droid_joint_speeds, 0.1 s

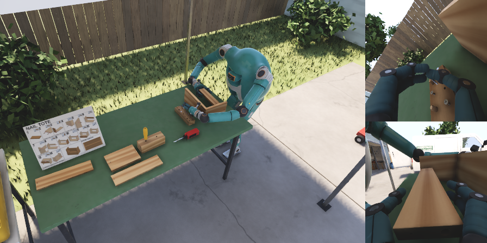R joints 22 51 -24 110 137 -52 -5, 359 -84 68, 3 100 -1, 100 -3 0, 82, tips 0 -50 146, 12 49 147, -12 49 146. L joints 66 28 -30 56 128 -58 -49, 630 -17 96, 14 -99 -10, -64 -1 -77, 0, tips 0 9 129, 12 -3 129, -12 -6 131. Torso joints 423. Base. Camera 1525 1253 1359, -42 -60 -68, -84 53 5

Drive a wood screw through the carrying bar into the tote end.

[0.00, 0.00, 0.00, 0.00, 0.00, 0.00, 0.00, 0.35, 0.000, 0.000, 0.000, 0.000, 0.000, 0.000, 0.000, 0.000, 0.000, 0.00, -0.01, 0.00, -0.01, 0.00, 0.00, -0.01, 1.00, 0.000, 0.000, 0.000, 0.000, 0.000, 0.000, 0.000, 0.000, 0.000, 0.000, 0.000, 0.000, 0.00]
